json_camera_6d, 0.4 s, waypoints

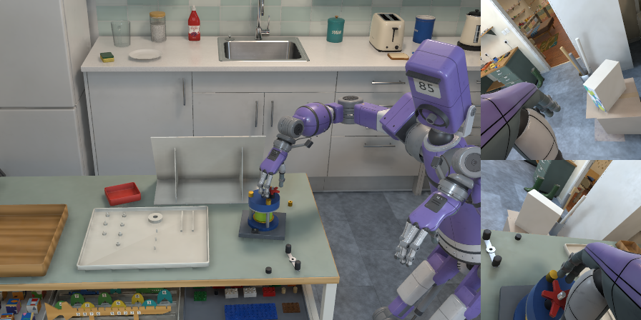R 112 99 1975, -1 88 47, -66 34 -67, 73, tips 16 3 124, 24 90 125, 6 91 125, -10 41 66. L 401 197 1293, -2 88 47, 83 -25 50, 96, tips 15 12 123, 21 -106 124, 4 -106 125, -13 -107 122. Base. Camera 1169, 2 -88 -47
{"right": {"position": [0.112, 0.099, 1.975], "rotation": [0.750, 0.318, -0.580, -0.661, 0.343, -0.667], "gripper": 0.073, "thumb": [0.016, 0.003, 0.124], "index": [0.024, 0.090, 0.125], "middle": [0.006, 0.091, 0.125], "ring": [-0.010, 0.041, 0.066]}, "left": {"position": [0.401, 0.197, 1.293], "rotation": [-0.560, -0.395, 0.728, 0.828, -0.248, 0.502], "gripper": 0.096, "thumb": [0.015, 0.012, 0.123], "index": [0.021, -0.106, 0.124], "middle": [0.004, -0.106, 0.125], "ring": [-0.013, -0.107, 0.122]}, "base": [0.000, 0.000, 0.000]}

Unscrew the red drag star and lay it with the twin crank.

{"right": {"position": [0.112, 0.099, 1.974], "rotation": [0.750, 0.319, -0.580, -0.661, 0.344, -0.667], "gripper": 0.055, "thumb": [0.015, 0.015, 0.124], "index": [0.024, 0.078, 0.125], "middle": [0.006, 0.080, 0.125], "ring": [-0.010, 0.041, 0.066]}, "left": {"position": [0.401, 0.197, 1.293], "rotation": [-0.560, -0.395, 0.728, 0.828, -0.248, 0.503], "gripper": 0.096, "thumb": [0.015, 0.012, 0.123], "index": [0.021, -0.106, 0.124], "middle": [0.004, -0.106, 0.125], "ring": [-0.013, -0.107, 0.122]}, "base": [0.000, 0.000, 0.000]}
